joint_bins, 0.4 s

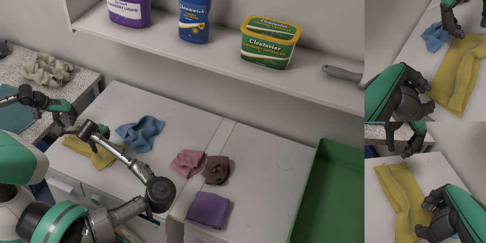R joints 98 38 -73 120 64 -82 53, 479 -8 939, -2 -1 -100, 89 46 -2, 35, tips 15 22 124, 21 72 125, 4 73 125, -13 73 122, -28 76 110. L joints 93 66 -69 116 85 -63 10, 527 170 935, 3 -3 -100, -76 65 -4, 21, tips 15 -26 124, 21 -61 126, 4 -64 126, -12 -65 122, -27 -67 109. Torso joints 162. Base. Camera -224 -719 2066, 62 30 -72, 44 -90 0

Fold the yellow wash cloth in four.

117 154 137 143 149 155 74 98 128 128 128 128 128 128 128 128 128 128 128 128 128 128 128 134 108 119 121 121 129 135 12 128 123 128 128 134 127 128 134 128 128 133 128 128 133 128 128 128 128 128
